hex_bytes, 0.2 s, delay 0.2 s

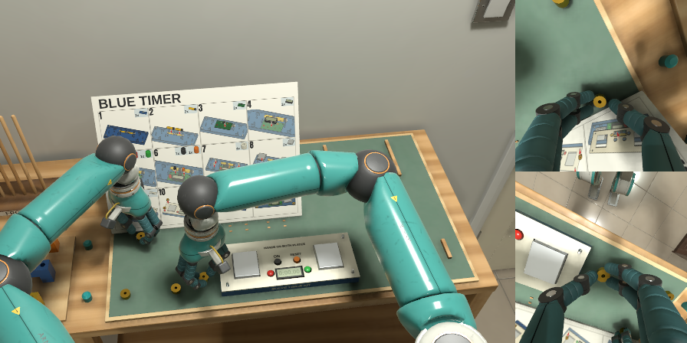R -96 925 560, -2 100 -2, -80 -3 -60, 9, tips 0 -13 145, 12 13 146, -12 14 146. L -247 950 678, 2 100 -1, -89 2 45, 20, tips 0 19 145, 12 -18 147, -12 -18 146. Base. Camera 985, 1 74 67, 100 -1 0

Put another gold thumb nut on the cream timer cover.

9DD65F7F180480E350FFF8008197F68007F27FD8008008008047FF808800800800D62800800800800800800800800800800800800
